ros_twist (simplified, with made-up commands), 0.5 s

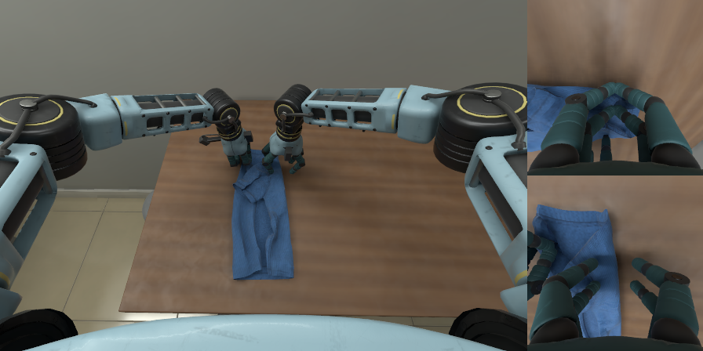R 520 -52 37, 0 6 -100, 2 -100 -6, 44, tips 18 -30 131, 19 30 131, -19 30 131, -19 -30 131. L 552 62 24, 10 -15 -98, 99 2 10, 0, tips 18 5 130, 19 -5 131, -19 -5 131, -19 4 131. Base. Head 0 57. Camera 125 0 603, 54 0 -84, 0 -100 0

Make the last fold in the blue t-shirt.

right_twist: {linear: {x: 0.000, y: -0.013, z: -0.028}, angular: {x: 0.00, y: 0.00, z: 0.00}}
right_gripper: {position: 0.044}
right_thumb: {thumb_x: 0.000, thumb_y: 0.000, thumb_z: 0.000}
right_index: {index_x: 0.000, index_y: 0.000, index_z: 0.000}
right_middle: {middle_x: 0.000, middle_y: 0.000, middle_z: 0.000}
right_ring: {ring_x: 0.000, ring_y: 0.000, ring_z: 0.000}
left_twist: {linear: {x: 0.000, y: 0.000, z: 0.000}, angular: {x: 0.00, y: 0.00, z: 0.00}}
left_gripper: {position: 0.000}
left_thumb: {thumb_x: 0.000, thumb_y: 0.000, thumb_z: 0.000}
left_index: {index_x: 0.000, index_y: 0.000, index_z: 0.000}
left_middle: {middle_x: 0.000, middle_y: 0.000, middle_z: 0.000}
left_ring: {ring_x: 0.000, ring_y: 0.000, ring_z: 0.000}
cmd_vel: {linear: {x: 0.000, y: 0.000}, angular: {z: 0.000}}
head: {pan: 0.00, tilt: 0.00}
